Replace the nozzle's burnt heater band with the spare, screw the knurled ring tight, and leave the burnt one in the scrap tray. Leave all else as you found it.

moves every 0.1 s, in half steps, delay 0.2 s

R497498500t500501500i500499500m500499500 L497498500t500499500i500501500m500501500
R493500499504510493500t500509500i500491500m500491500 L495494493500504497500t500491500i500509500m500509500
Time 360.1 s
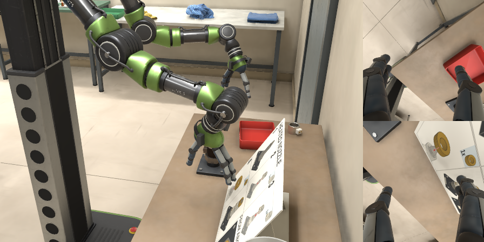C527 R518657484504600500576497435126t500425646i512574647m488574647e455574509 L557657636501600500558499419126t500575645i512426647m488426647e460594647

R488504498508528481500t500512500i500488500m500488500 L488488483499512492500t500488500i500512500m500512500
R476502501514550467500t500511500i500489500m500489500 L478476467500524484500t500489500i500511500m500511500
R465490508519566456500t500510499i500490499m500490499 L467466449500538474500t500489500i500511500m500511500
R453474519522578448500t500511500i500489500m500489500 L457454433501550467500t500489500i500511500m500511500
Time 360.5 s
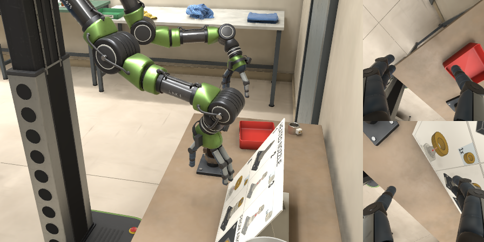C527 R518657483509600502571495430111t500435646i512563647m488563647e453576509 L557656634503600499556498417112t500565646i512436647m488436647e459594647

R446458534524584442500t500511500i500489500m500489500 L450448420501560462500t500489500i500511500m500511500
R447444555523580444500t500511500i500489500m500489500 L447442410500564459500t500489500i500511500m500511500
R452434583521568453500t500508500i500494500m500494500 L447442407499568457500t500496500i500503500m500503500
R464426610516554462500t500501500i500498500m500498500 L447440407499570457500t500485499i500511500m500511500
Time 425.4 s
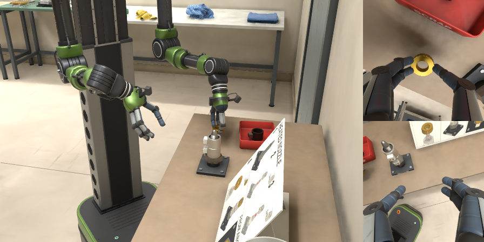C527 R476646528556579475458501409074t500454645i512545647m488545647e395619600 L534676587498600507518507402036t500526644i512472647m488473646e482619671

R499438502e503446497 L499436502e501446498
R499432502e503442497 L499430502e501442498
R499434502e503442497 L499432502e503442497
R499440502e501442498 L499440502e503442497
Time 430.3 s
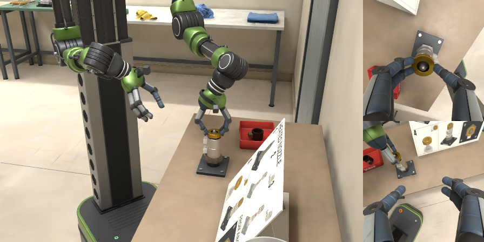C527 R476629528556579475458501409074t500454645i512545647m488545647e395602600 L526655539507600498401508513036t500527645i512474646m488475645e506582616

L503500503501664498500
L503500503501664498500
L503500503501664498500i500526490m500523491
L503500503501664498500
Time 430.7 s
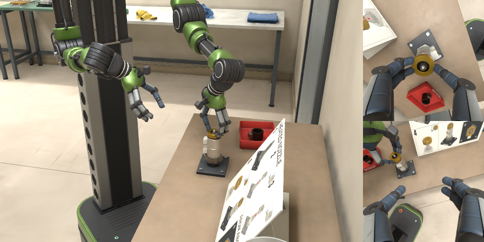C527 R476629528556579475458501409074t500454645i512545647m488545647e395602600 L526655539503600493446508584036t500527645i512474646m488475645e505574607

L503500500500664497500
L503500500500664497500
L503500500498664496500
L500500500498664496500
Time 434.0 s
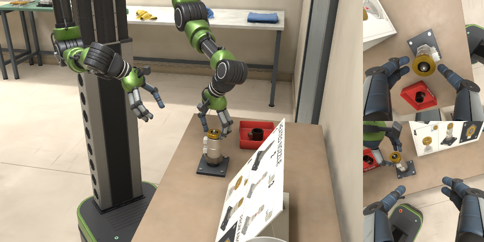C527 R476629528556579475458501409074t500454645i512545647m488545647e395602600 L526655539504600499415504552057t500538646i512464646m488464647e508576609

L497498500496344502500i500500501
L497498500497342500500
L497498500497342500500
L499498502497342500500
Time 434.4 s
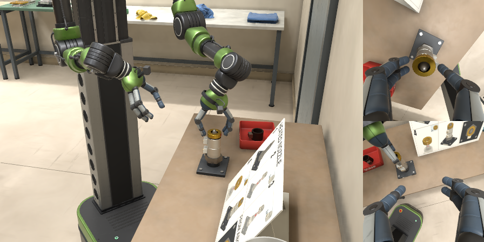C527 R476629528556579475458501409074t500454645i512545647m488545647e395602600 L526655539504600502402504481057t500538646i512464646m488464647e506584619

L500498500497344500500
L501496498496346499500
L500496497496364499500
L500496497494390498500
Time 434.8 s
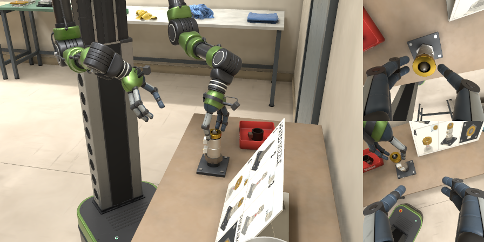C527 R476629528556579475458501409074t500454645i512545647m488545647e395602600 L526655539501600505450505414057t500538646i512464647m488464647e500592631

L500496497494428498500
hold
hold
hold
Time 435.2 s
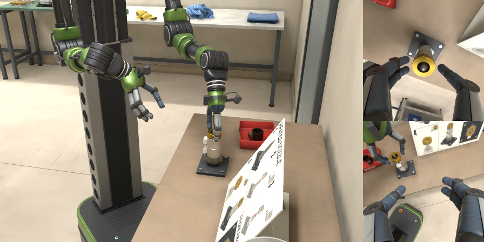C527 R476629528556579475458501409074t500454645i512545647m488545647e395602600 L526655539498600504515504401057t500538646i512464647m488464647e495595636

hold
hold
L499498502501502498500t500496500i500505500m500504500
L499498502501506498500t500488500i500512500m500512500
L499498502500516500500t500488500
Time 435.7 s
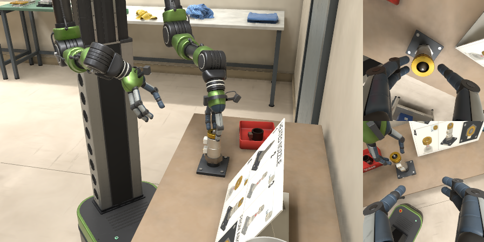C527 R476629528556579475458501409074t500454645i512545647m488545647e395602600 L526655538499600503519503402057t500538646i512464647m488464647e494595636

L497500503500530500500t500492498i500507498m500506499
L497500503500558500500t500482494i500515496m500514496
L497500503500586500500t500471487i500523492m500523492
L497498503500616500500t500468487i500524492m500524492
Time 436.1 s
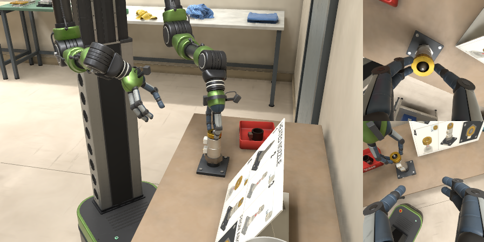C527 R476629528556579475458501409074t500454645i512545647m488545647e395602600 L526655538499600503512503401040t500529646i512472647m488472647e495595636

L497498503499638502500t500468486i500525491m500525491
L496498505499652502500
L498498506497658503500
L498498506497662503500t500469487
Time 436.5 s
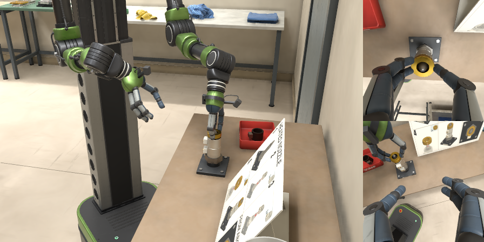C527 R476629528556579475458501409074t500454645i512545647m488545647e395602600 L526655538502600504460505409036t500527644i512474646m488474646e498593632

L499498504500662503500
L501496506500662503500
L501496506502662501500
L501496506502662501500
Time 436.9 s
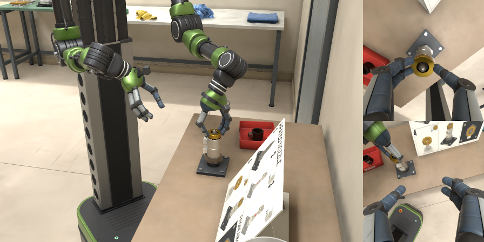C527 R476629528556579475458501409074t500454645i512545647m488545647e395602600 L526655539505600500402504482036t500527644i512474646m488474646e506583618

L501496506502662501500
L502496504502662501500
L502496504503662500500
L502496504503662500500
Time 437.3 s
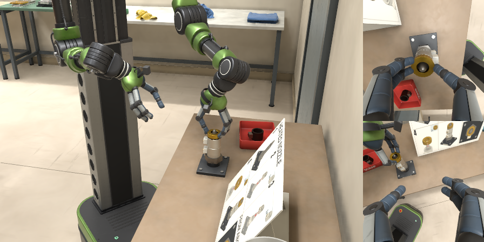C527 R476629528556579475458501409074t500454645i512545647m488545647e395602600 L526655539503600497416505555036t500527644i512474646m488474646e507575608

L503496503503662497500
L503496503503662497500
L502496501500662497500
L502496501500662497500
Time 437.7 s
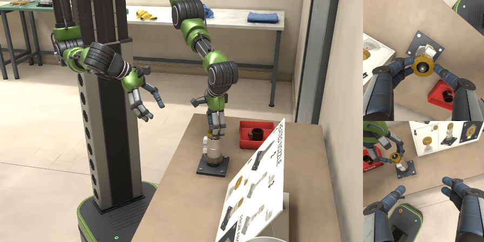C527 R476629528556579475458501409074t500454645i512545647m488545647e395602600 L526655539499600495488505599036t500527644i512474646m488474646e504570602

L502496501500662497500
L500496500498662496500
L500496500498660496500
L500496500498642496500
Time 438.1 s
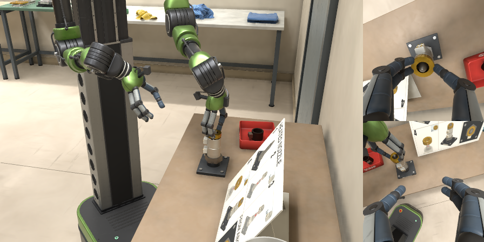C527 R477629528556579475458501409074t500454645i512545647m488545647e395602600 L526655539495600497568506573036t500527644i512474646m488474646e497580610

L500496500498616496500
L500496500498576496500
hold
hold
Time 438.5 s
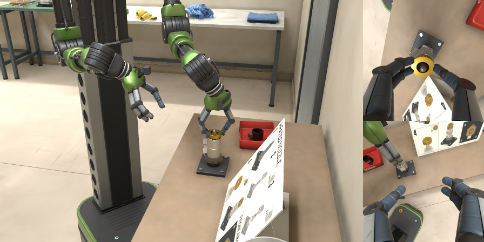C527 R477629528556579475458501409074t500454645i512545647m488545647e395602600 L526655539495600501600505503036t500527644i512474646m488474646e493589622

hold
hold
hold
hold
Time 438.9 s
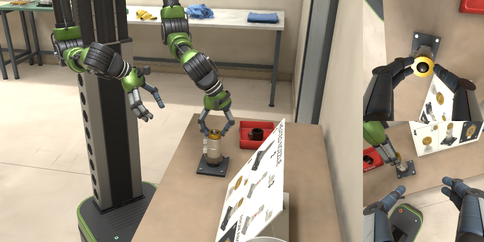C527 R476629528556579475458501409074t500454645i512545647m488545647e395602600 L526655539496600501599504486036t500527644i512474646m488474646e492591625

hold
L499494502
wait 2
L499494502498504499500t500476491i500519494m500519494
L499494502498502499500t500492498i500507499m500507499
L499494502498486499500t500501500i500499500m500499500
L499494502500460500500t500502500i500498500m500498500
L499496502500420500500t500503500i500497500m500497500
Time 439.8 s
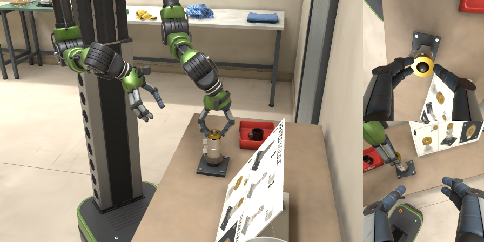C527 R476629528556579475458501409074t500454645i512545647m488545647e395602600 L526655539496600501599504485037t500528644i512474646m488473646e492591626

L500498503500386500500t500503500i500496500m500496500
L500500503501360498500t500508500i500491500m500493500
L500498503503350500500t500506501
L501496506504346498500i500495500
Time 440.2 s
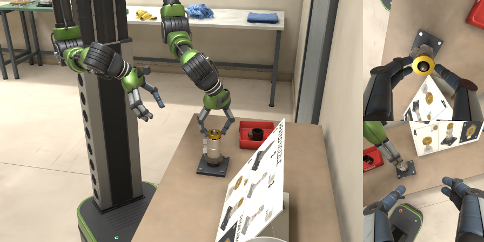C527 R476629528556579475458501409074t500454645i512545647m488545647e395602600 L526655539496600499598504518044t500531645i512470647m488470646e493588620

L501496506503344500500
L501496508503344500500
L501496508504344501500
L499496507503344503500
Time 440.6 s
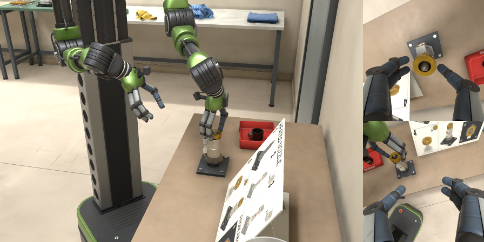C527 R476629528556579475458501409074t500454645i512545647m488545647e395602600 L526655538498600496554504584056t500537646i512463647m488464646e498577607

L499496507503344503500
L498496506502342501500
L498496506500342503500
L498498506500342503500
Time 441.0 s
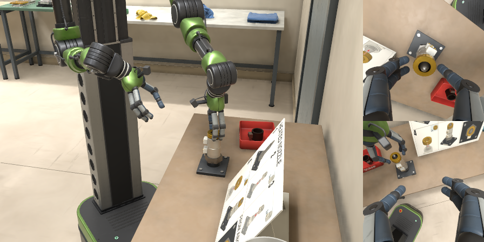C527 R476629528556579475458501409074t500454645i512545647m488545647e395602600 L526655538501600496473504596056t500537646i512463647m488464646e505568601

L496498505499344504500
L497498503499344504500
L497498503497344503500
L497498503499342502500
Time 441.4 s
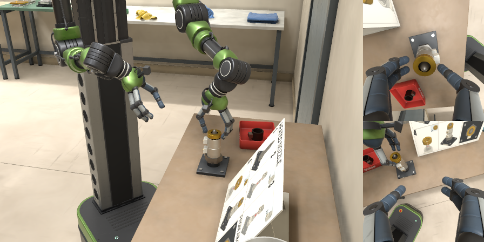C527 R476629528556579475458501409074t500454645i512545647m488545647e395602600 L526655539504600500406503533056t500537646i512463647m488464646e508578612

L496498502497342500500
L497498500497342500500
L497498500497344500500
L499496502497344500500
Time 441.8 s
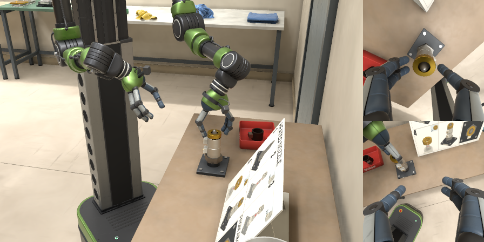C527 R476629528556579475458501409074t500454645i512545647m488545647e395602600 L526655539503600503408504461056t500537646i512463647m488464646e505586622

L500496500496348499500
L498496499494364498500
L500496497494390498500
L500496497494428498500
